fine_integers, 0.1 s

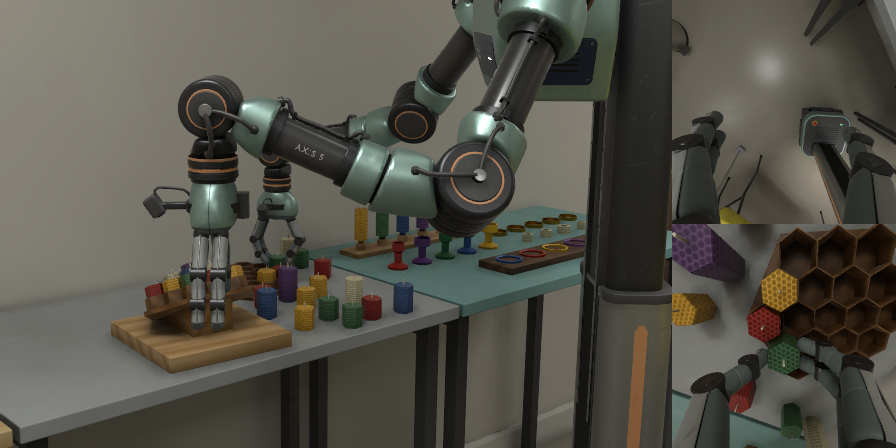R 492 -514 62, 0 0 -100, 96 -29 0, 29, tips 0 -24 145, 12 22 146, -12 22 146. L 497 410 248, 0 0 -100, 0 -100 0, 126, tips 0 75 145, 12 -74 147, -12 -74 147. Base. Camera 330 1597 608, 2 -98 -22, -100 -2 1
49206,-51403,6169,25235,18678,-33,2885,0,-2362,14519,1151,2225,14649,-1151,2241,14638,49679,41027,24843,31407,-7,-31,12610,0,7515,14544,1151,-7409,14653,-1151,-7409,14653,0,0,0

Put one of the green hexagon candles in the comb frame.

49226,-51428,4945,25224,18664,-35,1376,0,-1362,14219,1151,1425,14449,-1151,1365,14357,49668,41018,24846,31405,-5,-18,12610,0,7515,14544,1152,-7410,14652,-1152,-7410,14652,0,0,0
